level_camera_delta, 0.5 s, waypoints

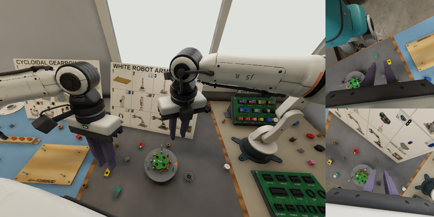R 54 375 257, 1 100 -1, 96 0 27, 28. L -170 378 154, 1 96 -29, -94 11 32, 29. Base. Head 18 44. Camera 496, 0 69 72, 100 0 0

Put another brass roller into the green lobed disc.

R471548517501501501500 L407530463478465515500 B500500500 E500500
